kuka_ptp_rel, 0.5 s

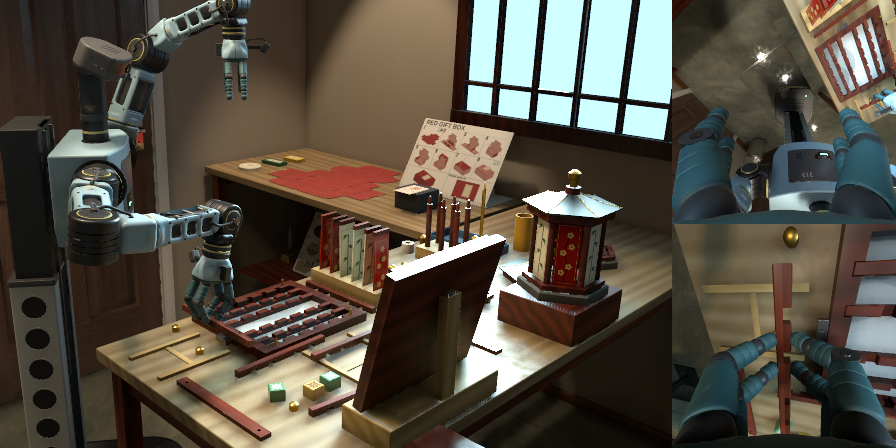R joints 82 90 -89 133 87 -97 11, 300 -348 81, -18 -12 -98, 82 54 -21, 10, tips 18 -13 130, 19 13 130, -19 13 130, -19 -13 130. L joints 164 10 -135 62 -20 112 -55, 396 113 503, 0 0 -100, 0 -100 0, 112, tips 19 66 131, 19 -66 131, -19 -66 131, -19 66 131. Torso joints 662. Base. Camera 303 -1849 765, 17 94 -30, 98 -18 2

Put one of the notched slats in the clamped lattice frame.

R: PTP_REL {A1 2.12, A2 -25.76, A3 -5.85, A4 -17.32, A5 1.98, A6 -1.09, A7 8.97}
R: GRIP(0.0)
L: PTP_REL {A1 0.37, A2 0.13, A3 0.08, A4 0.78, A5 0.12, A6 -0.37, A7 0.33}
SET_torso({t1 1.7})
